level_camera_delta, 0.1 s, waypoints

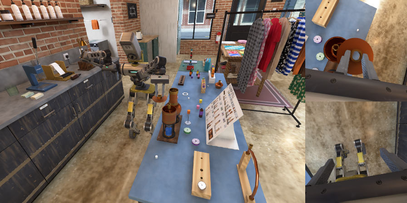R -378 470 1199, 0 100 0, -97 0 25, 110. L 26 435 800, -6 85 -53, -99 0 11, 28. Base. Camera 751, -2 51 86, 100 4 0

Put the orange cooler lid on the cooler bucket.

R500500500 L520500493500500500472 B500500500
